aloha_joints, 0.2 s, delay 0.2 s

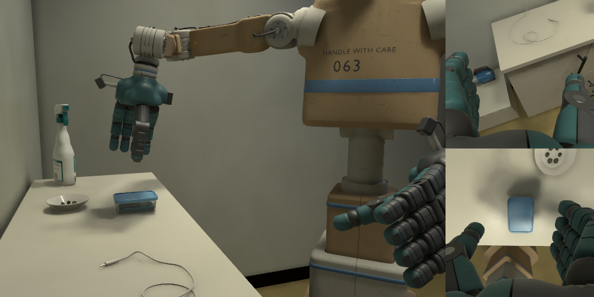R joints -7 86 116 74 -81 160, 385 -527 169, 13 -12 -98, -71 -71 -1, 124, tips 0 -77 181, 43 73 184, 14 73 184, -14 73 184, -43 73 184. L joints 10 6 98 60 -65 22, 577 57 105, 52 -76 -40, -85 -48 -19, 156, tips 0 96 181, 43 -93 184, 14 -93 184, -14 -93 184, -43 -93 184. Torso joints 547. Camera 1162 86 302, -90 -42 -14, -42 91 0
[0.180, 0.112, 1.708, 1.039, -1.129, 0.387, 1.00, 0.000, 0.096, 0.181, 0.043, -0.093, 0.184, 0.014, -0.093, 0.184, -0.014, -0.093, 0.184, -0.043, -0.093, 0.184, -0.119, 1.506, 2.025, 1.287, -1.413, 2.799, 0.79, 0.000, -0.077, 0.181, 0.043, 0.073, 0.184, 0.014, 0.073, 0.184, -0.014, 0.073, 0.184, -0.043, 0.073, 0.184, 0.547]

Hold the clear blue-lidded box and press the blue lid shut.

[0.179, 0.113, 1.710, 1.039, -1.129, 0.388, 1.00, 0.000, 0.097, 0.181, 0.043, -0.094, 0.183, 0.014, -0.094, 0.183, -0.014, -0.094, 0.183, -0.043, -0.094, 0.183, -0.129, 1.522, 2.025, 1.299, -1.397, 2.798, 0.80, 0.000, -0.076, 0.180, 0.043, 0.073, 0.184, 0.014, 0.073, 0.184, -0.014, 0.073, 0.184, -0.043, 0.073, 0.184, 0.547]
